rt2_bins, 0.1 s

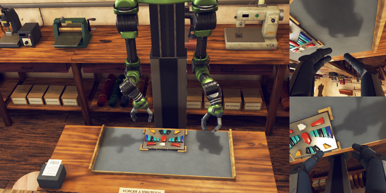R 385 -140 1001, 4 -1 -100, -19 -98 0, 72, tips 0 -45 145, 12 44 146, -12 44 147. L 468 251 1003, 47 -30 -83, 53 85 0, 30, tips 0 24 146, 12 -23 147, -12 -24 147. Base. Camera 1913 122 2356, -78 -12 -61, -10 99 -7

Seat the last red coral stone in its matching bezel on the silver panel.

0 128 128 128 128 128 128 109 128 128 128 128 128 128 128 128 128 128 128 128 128 128 128 194 128 128 128 128 128 128 128 128 128 128 128 128
